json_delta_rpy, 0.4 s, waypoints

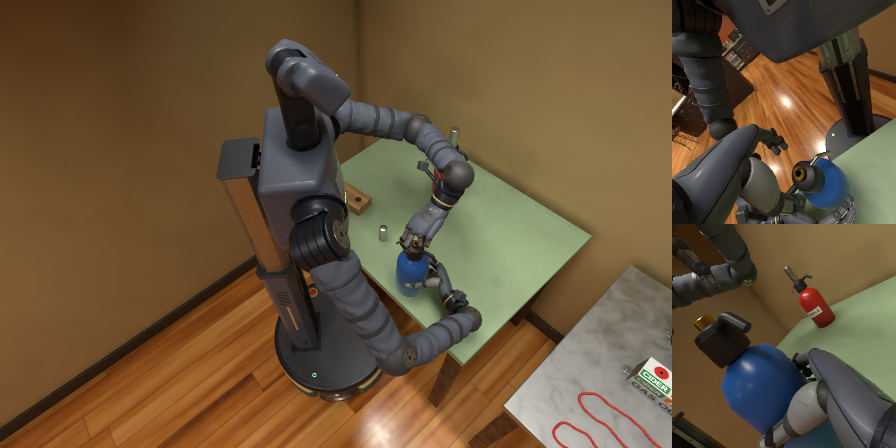R 321 -68 862, -87 47 -17, 46 88 8, 92, tips 14 -11 123, 20 96 126, 4 95 125, -13 94 122, -28 90 109. L 318 -78 1039, 1 0 -100, 83 56 1, 65, tips 15 -7 125, 24 -87 125, 6 -87 125, -10 -40 66, -21 -39 60. Base. Camera 140 -681 1933, -4 61 -79, 99 -5 -9

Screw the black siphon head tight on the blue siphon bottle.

{"right": {"position": {"x": 9.2, "y": -0.9, "z": -0.5}, "rotation": {"roll": 0.0, "pitch": -0.1, "yaw": 0.0}, "grip": 0.82, "thumb": {"thumb_x": 0.2, "thumb_y": 4.2, "thumb_z": 1.4}, "index": {"index_x": 0.4, "index_y": -2.3, "index_z": 0.4}, "middle": {"middle_x": 0.2, "middle_y": -2.6, "middle_z": 0.0}, "ring": {"ring_x": 0.4, "ring_y": -0.1, "ring_z": 0.4}, "little": {"little_x": -0.1, "little_y": 0.5, "little_z": -0.4}}, "left": {"position": {"x": -0.1, "y": 0.0, "z": -0.1}, "thumb": {"thumb_x": 0.2, "thumb_y": 0.1, "thumb_z": 0.0}, "index": {"index_x": -0.1, "index_y": 0.2, "index_z": 0.0}, "middle": {"middle_x": 0.0, "middle_y": -0.7, "middle_z": 0.0}, "ring": {"ring_x": 0.0, "ring_y": 0.0, "ring_z": 0.1}, "little": {"little_x": 0.3, "little_y": 0.2, "little_z": 0.3}}, "base": {"forward": -0.2, "left": 0.0, "turn_left": 0.0}}
